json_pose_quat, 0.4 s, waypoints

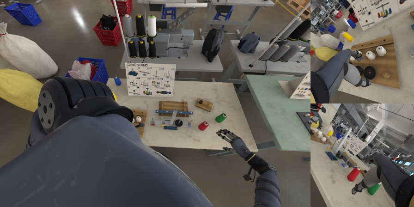R 493 -154 167, 12 59 -80, 20 77 60, 96, tips 15 -12 123, 21 106 124, 4 106 125, -13 107 122, -28 104 102. L 150 366 96, -1 0 -100, -40 -92 0, 74, tips 15 -2 124, 24 -91 125, 6 -91 126, -10 -40 66, -22 -39 60. Base. Head 44 60. Camera 98 47 889, 36 35 -87, 70 -72 0
{"right": {"position": [0.493, -0.154, 0.167], "rotation": [0.024, 0.116, 0.942, 0.315], "gripper": 0.096, "thumb": [0.015, -0.012, 0.123], "index": [0.021, 0.106, 0.124], "middle": [0.004, 0.106, 0.125], "ring": [-0.013, 0.107, 0.122], "little": [-0.028, 0.104, 0.102]}, "left": {"position": [0.150, 0.366, 0.096], "rotation": [0.001, 0.979, -0.202, -0.004], "gripper": 0.074, "thumb": [0.015, -0.002, 0.124], "index": [0.024, -0.091, 0.125], "middle": [0.006, -0.091, 0.126], "ring": [-0.010, -0.040, 0.066], "little": [-0.022, -0.039, 0.060]}, "base": [0.000, 0.000, 0.000], "head": [0.769, 1.048]}

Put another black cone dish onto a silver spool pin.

{"left": {"position": [0.139, 0.373, 0.055], "rotation": [0.000, 0.985, -0.175, 0.002], "index": [0.024, -0.092, 0.125], "little": [-0.021, -0.039, 0.060]}, "head": [0.767, 1.047]}
